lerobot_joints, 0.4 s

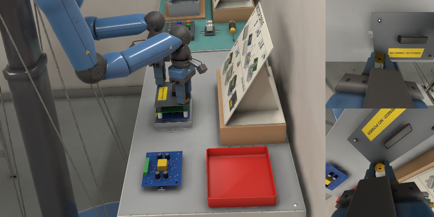R joints -38 8 89 0 -98 -116, 399 37 108, -1 0 -100, 44 90 0, 29. L joints -9 -21 118 0 -97 0, 303 183 109, 0 0 -100, -14 -99 0, 27. Torso joints 816. Base. Camera 568 -1592 987, -13 86 -49, 99 10 -9
{"right_j1.pos": -38.2, "right_j2.pos": 8.2, "right_j3.pos": 89.4, "right_j4.pos": 0.3, "right_j5.pos": -97.8, "right_j6.pos": -115.8, "right_grip.pos": 31, "left_j1.pos": -8.6, "left_j2.pos": -20.9, "left_j3.pos": 118.4, "left_j4.pos": -0.2, "left_j5.pos": -97.3, "left_j6.pos": 0.3, "left_grip.pos": 29, "t1.pos": 815.7, "forward.pos": 0.0, "left.pos": 0.0, "turn_left.pos": 0.0}

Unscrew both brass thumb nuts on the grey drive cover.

{"right_j1.pos": -38.2, "right_j2.pos": 8.2, "right_j3.pos": 89.4, "right_j4.pos": 0.0, "right_j5.pos": -97.9, "right_j6.pos": -153.1, "right_grip.pos": 47, "left_j1.pos": -8.5, "left_j2.pos": -20.8, "left_j3.pos": 118.3, "left_j4.pos": -0.3, "left_j5.pos": -97.4, "left_j6.pos": 37.8, "left_grip.pos": 45, "t1.pos": 815.6, "forward.pos": 0.1, "left.pos": 0.0, "turn_left.pos": 0.0}
